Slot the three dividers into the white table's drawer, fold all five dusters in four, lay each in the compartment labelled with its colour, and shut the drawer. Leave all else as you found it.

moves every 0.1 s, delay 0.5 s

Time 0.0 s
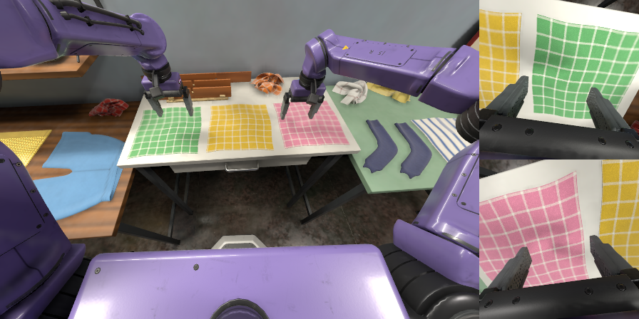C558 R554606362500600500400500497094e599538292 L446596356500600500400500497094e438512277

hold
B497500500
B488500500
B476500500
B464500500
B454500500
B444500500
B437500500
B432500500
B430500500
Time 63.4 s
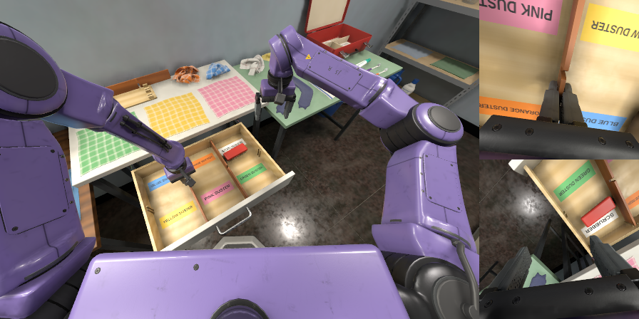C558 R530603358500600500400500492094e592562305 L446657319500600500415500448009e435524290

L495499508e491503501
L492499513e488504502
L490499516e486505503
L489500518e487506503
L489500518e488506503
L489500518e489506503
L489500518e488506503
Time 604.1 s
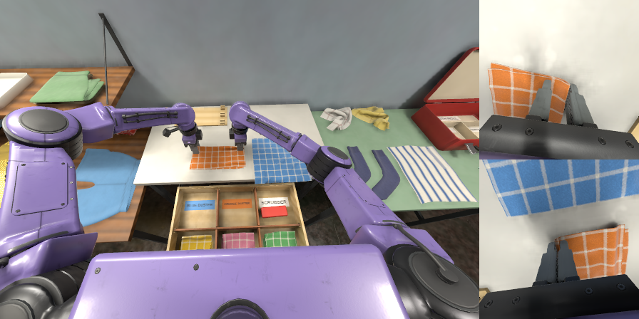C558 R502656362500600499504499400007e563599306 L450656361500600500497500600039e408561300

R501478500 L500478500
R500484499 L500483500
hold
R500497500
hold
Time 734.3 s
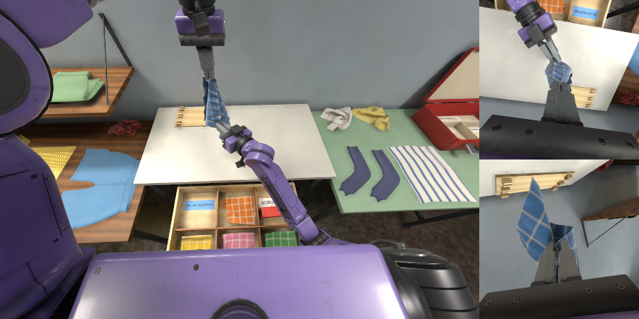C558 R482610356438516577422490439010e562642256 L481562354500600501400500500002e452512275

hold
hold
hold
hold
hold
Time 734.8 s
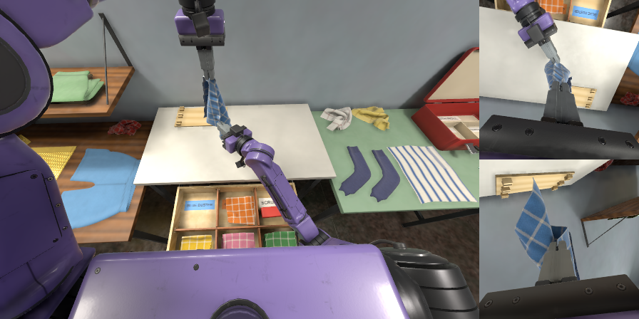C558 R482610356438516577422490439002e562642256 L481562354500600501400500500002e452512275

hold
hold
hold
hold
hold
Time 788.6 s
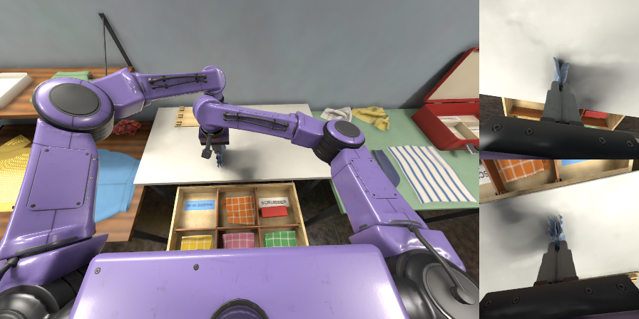C558 R480629339499599512400500496005e562579311 L479629360500599487600500503004e431549304

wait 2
R498499501500494500500 L494499501500493500500
R497499503500487500500 L487499502500486500500
R495499504500481500500e497508499 L481498503500480500500
R495499505500478500500 L479498503500478500500
R495498506500478500500 L478498502500478500500
R495498506501477500500 L479498502500478500500
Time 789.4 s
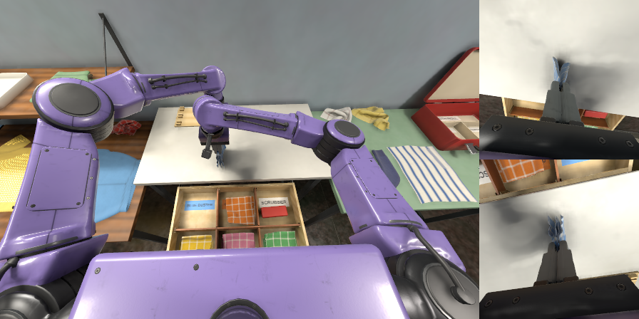C558 R480629339499599512400500496005e562579311 L479629360500599487600500503004e431549304

R495498506500477500500e495507499 L479498501500478500500
R494499507500477500500e493507499 L479499501500477500500
R494499508500478500500e494509498 L479499500500477500500
R494499508500478500500e494508498 L479499500500477500500
R494499508501478500500 L480499499500478500500
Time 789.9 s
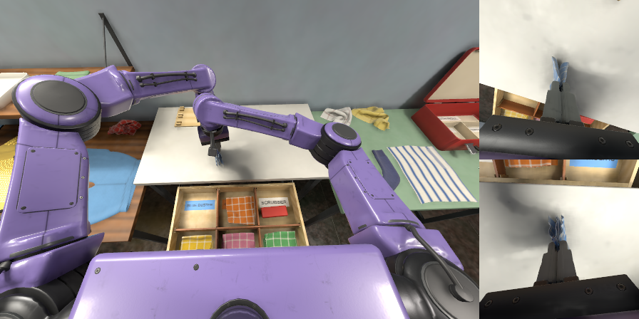C558 R478628341496599511405500469005e561581311 L472628361504599487595500531004e425546302

R494499509501477500500 L480499499500478500500
R493499509500477500500 L480500499500478500500
R493500510500477500500 L480500499500478500500
R492500510500478500500e488505498 L481500498500477500500e486494492
R492500510500478500500e487506497 L481500498500477501500
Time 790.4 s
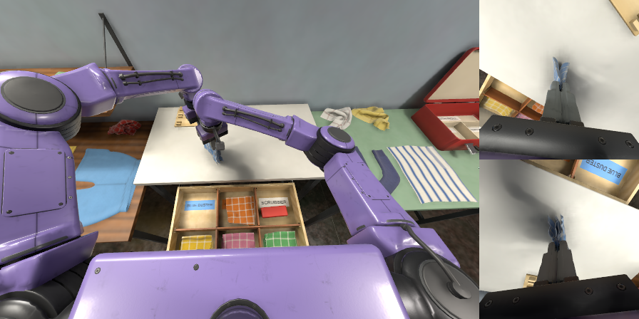C558 R476628344492599510419499442005e558584310 L464628361508599489581500558004e420543299

R491500510500478500500 L482499497500477501500
R492500511500477500500 L482500497500478501500
R491500511501477500500 L483499497500478500500
R491500512501477500500 L483500496500478500500
R490500512501477500500 L483500496500477500500
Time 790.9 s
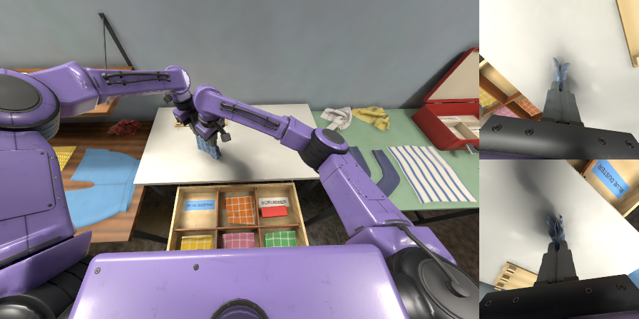C558 R473628348490599507437500422005e555585310 L457628361511599492563500578004e416541297

R490500512500478500500e478497496 L484500496500477500500
R489499512500478500500e475496495 L484500496500478500500
R489499512500478500500e474496493 L485499496500478500500
R488499513501477500500 L485499496500478500500
R488500511501478500500 L486500495500478500500
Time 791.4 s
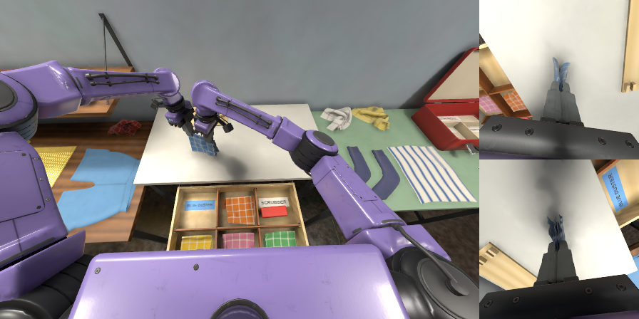C558 R469628353488599504466500406005e548585309 L449628360513599496534500594003e411537293

R492502501501484500500 L490503489500484500500
R496505490 L495506484
R500508482 L499508478
R502509478 L501508476499499501500
R503510476e518517502 L501509475
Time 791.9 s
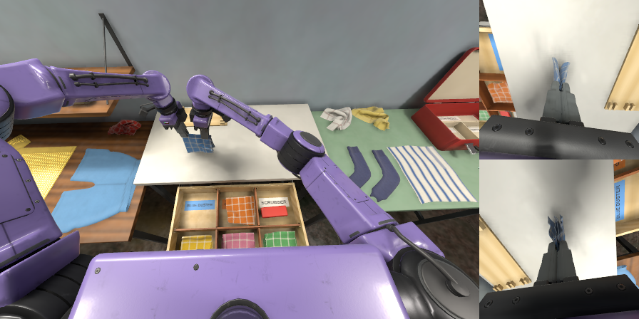C558 R465628357487599499496499400005e537583306 L444628358514599500505500600003e408534289

R502509474e517515502 L501509474
R502509473e516516501 L500509473
R502509473e515513501 L500509473
R502509473e514512500 L501509473
R502510472e513511500 L501509472
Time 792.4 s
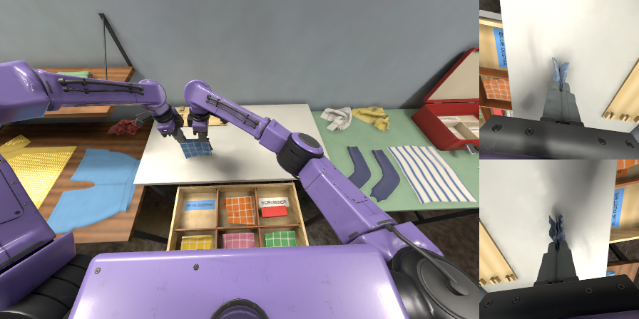C558 R464630353487599500504500400005e539585306 L443630352514599501497500600003e407531286

R503512469e514513499 L501511469
R502514465e514513499 L501514465e494494489
R503516462e514514498 L501516461
R502517460e513514497 L501517460
R503519461e512514497 L501518460
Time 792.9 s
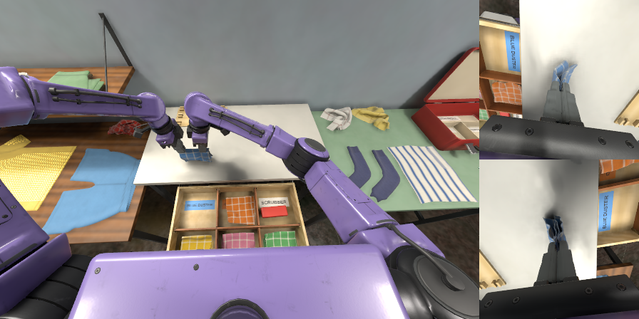C558 R464634341487599500503500400005e547592307 L443634340513599500497500600003e404528282

R503520461e510514496 L501519462
R503520463e509514496 L501520463
R502519465e507513495 L501519465
R502515474 L500514474
hold
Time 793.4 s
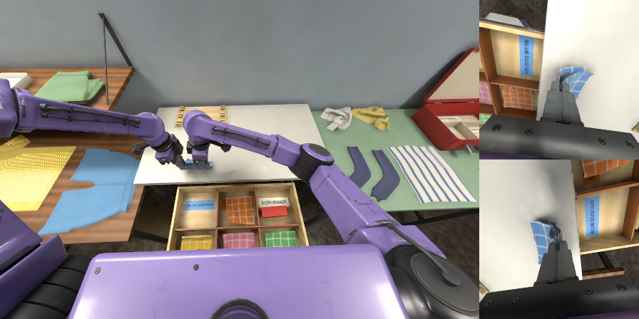C558 R465640327487599500503500400005e552597306 L443640326514599501497500600003e403525278

L500503494
hold
hold
hold
hold
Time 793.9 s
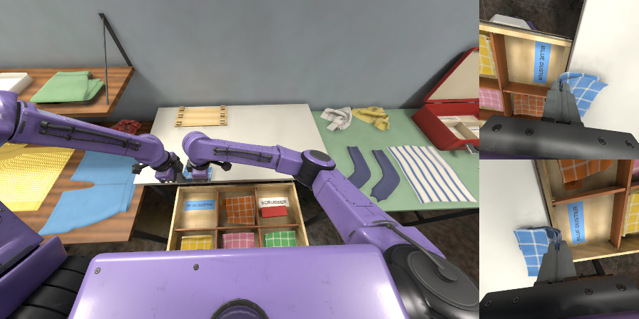C558 R465646316487599499503500400005e555601305 L444646315514599500496500600003e405523278

R501508496 L499509495
R500517491 L499517491
R500525487e501514493 L499525486
R500527485e501516492 L499527485
R501528484e501517491 L499528484
R501528484e501515492 L499528484
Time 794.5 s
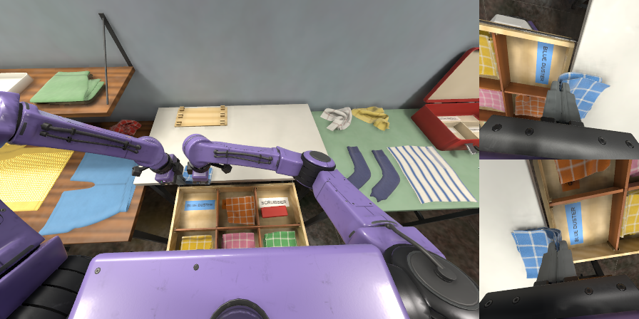C558 R465647315487599499503500400005e555602304 L444647314514599500497500600003e406523278

R500527485e501514492 L499527485
R500526486e500513492 L499525486
R500524487e500512492 L499524487
R500523487e500511493 L499523488
R500523488e500511493 L499523488
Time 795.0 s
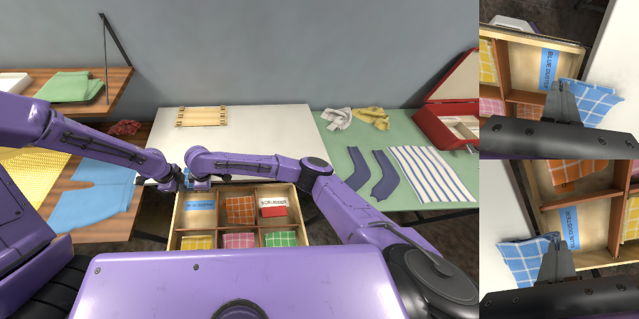C558 R465657309487599499503500400005e555608301 L444657308514599500497500600003e412526285

R500522488e500511493 L499522488
R501521487e500510493 L499521487
R501519486e500509493 L499519486
R501518485e500509493 L500518485
R501518485 L500517485
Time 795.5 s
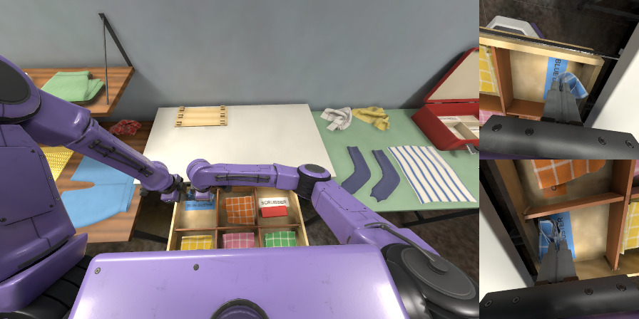C558 R465666304487599499503500400005e555612298 L444666303513599500496500600003e423530293

R501518484 L500517485
R501517484 L500517485
R502516484 L500516483
R502514483 L500515482
R502513482e500508493 L500513482
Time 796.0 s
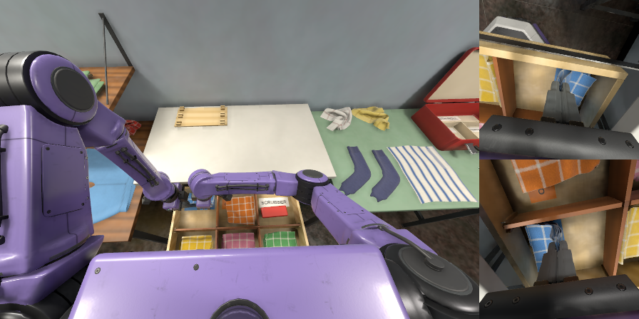C558 R465673299487599499503500400005e556615296 L444673298514599500497500600003e434534298

R502513482e500509492 L500513482
R501513482e499509492 L500513482e517519505
R501512483e499507493 L500512482e510518505
R501509487 L500509487e504513504
Le501507502
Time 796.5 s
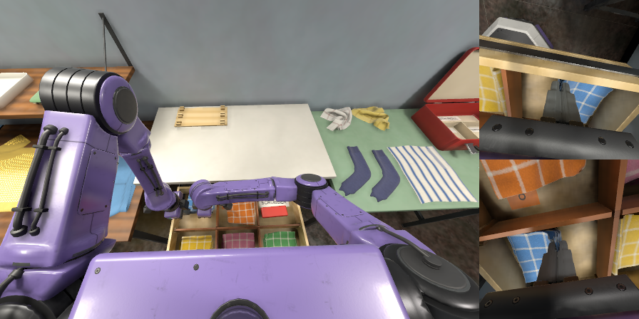C558 R465679292487599499503500400005e556618294 L444679292514599500496500600003e445541301

R501502497
hold
hold
hold
R501500500500500499514 L500500499500500500514
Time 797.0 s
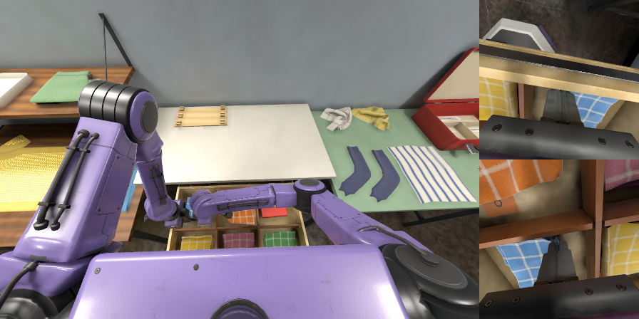C558 R465684286487599499503500400005e556621291 L444684285514599500496500600003e451549304

R501500499500500499522 L500500498500500500523
R500500498 L500500497
R500499497 L500499497
R500494498 L500494498
R500487499 L500488499
R500482500 L501482500
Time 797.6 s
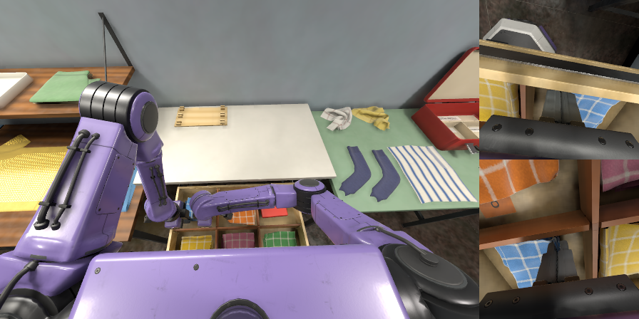C558 R465684286487599499503500400027e556621291 L444684285513599500496500600027e451549303

R500479501e501494505 L501479501
R501475506e502492506 L501475506
R502472512500500500503e503490508 L500472512500500500503
R502469517e503487511 L500469517
R502468519e503485512 L500468519
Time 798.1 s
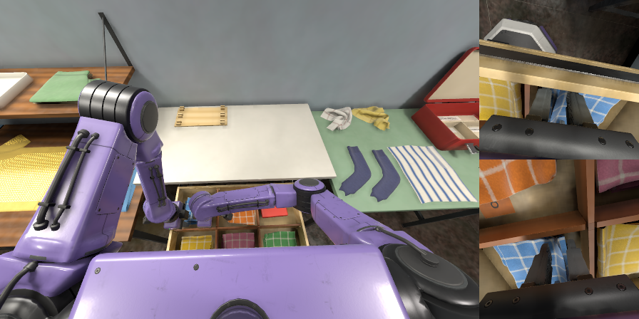C558 R465683285488599499503500400027e556621292 L444682284513599500496500600026e451547303

R502467520e503484513 L501467520
R503467520e503484512 L501467520
R503467520e502484512 L501467520
R503468519e502484511 L501469519
R502477514 L500477514
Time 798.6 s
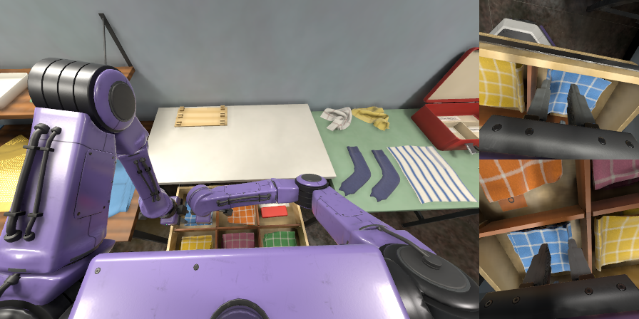C558 R466672289487599499503500400030e556616295 L444672288513599500496500600029e443533297

hold
R500495503
hold
hold
hold
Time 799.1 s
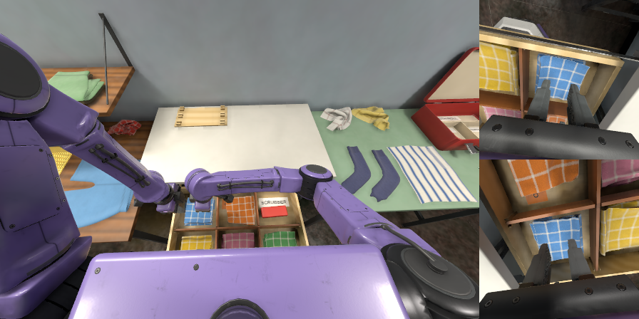C558 R467659296487599499503500400030e557610300 L444659295513599500496500600029e425521286

hold
B494500500
B484500500
B471500499
B460500499
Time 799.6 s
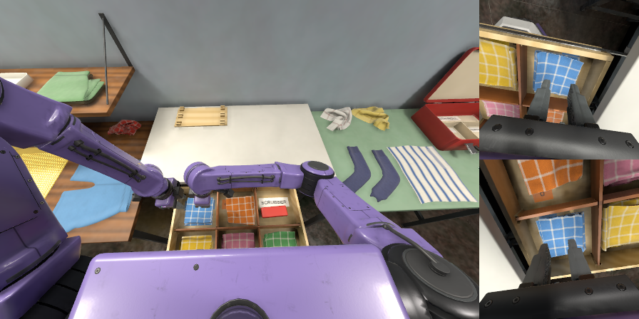C558 R467657297488599499503500400030e557610300 L444657296513599500496500600029e422521285

B449500498
B441500498
B435500498
B431500499
B429500499
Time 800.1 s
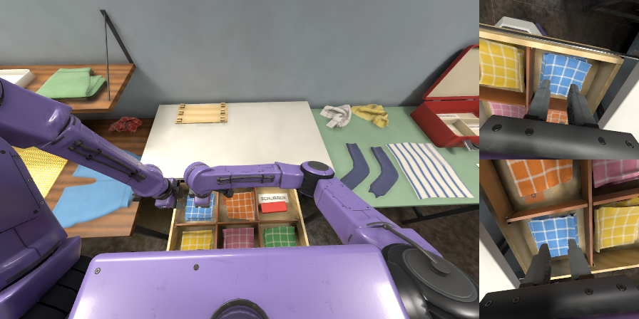C559 R467657297488599499503499400030e557610299 L444657296513599500496501600029e422521284

B430500499
B433500499
B438500499
B446500499
B455500499
